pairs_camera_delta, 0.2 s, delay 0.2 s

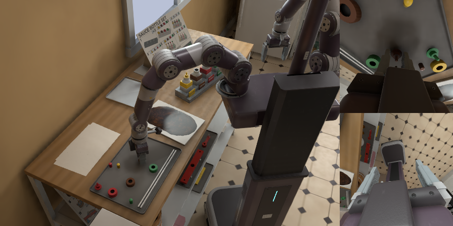R 511 -273 1623, 0 73 68, 99 -8 9, 94. L -126 200 1453, 0 73 68, -31 -65 70, 32. Base. Camera 1165, 0 -73 -68

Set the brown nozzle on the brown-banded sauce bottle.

R: position x=+1 y=+0 z=+0 | L: position x=-1 y=+1 z=+1 rotation rx=+0.0 ry=-0.4 rz=+0.4 grip=-32 | base forward=+0 left=+0 turn_left=+0.0
